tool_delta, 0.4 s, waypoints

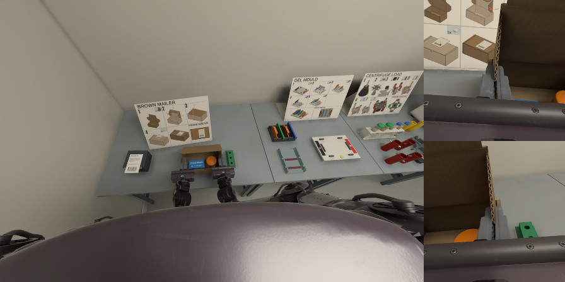R 50 711 340, -8 13 99, 100 1 8, 2. L -153 712 321, -9 12 99, 100 0 9, 2. Base. Camera 830, 0 85 53, 100 0 0

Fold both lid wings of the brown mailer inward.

R493501497501507498509 L493501498500506500501 B500500500
